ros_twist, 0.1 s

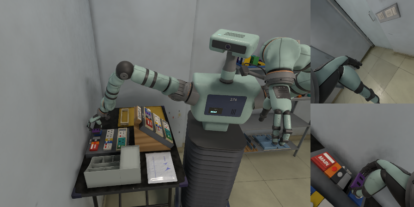R 76 -740 95, 0 0 -100, 23 -97 0, 39, tips 13 13 105, 18 65 105, 3 66 105. L 534 -7 503, 0 0 -100, -100 0 0, 81, tips 13 10 103, 18 -89 104, 3 -90 105. Base. Camera 956 -258 783, -88 -10 -47, -12 99 1

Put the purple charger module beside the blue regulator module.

right_twist: {linear: {x: -0.005, y: 0.005, z: -0.040}, angular: {x: -0.06, y: 0.01, z: -0.04}}
right_gripper: {position: 0.025}
right_thumb: {thumb_x: 0.000, thumb_y: 0.000, thumb_z: 0.000}
right_index: {index_x: 0.000, index_y: 0.000, index_z: 0.000}
right_middle: {middle_x: 0.000, middle_y: 0.000, middle_z: 0.000}
left_twist: {linear: {x: 0.000, y: 0.000, z: 0.000}, angular: {x: 0.00, y: 0.00, z: 0.00}}
left_gripper: {position: 0.081}
left_thumb: {thumb_x: 0.000, thumb_y: 0.000, thumb_z: 0.000}
left_index: {index_x: 0.000, index_y: 0.000, index_z: 0.000}
left_middle: {middle_x: 0.000, middle_y: 0.000, middle_z: 0.000}
cmd_vel: {linear: {x: 0.000, y: 0.000}, angular: {z: 0.00}}
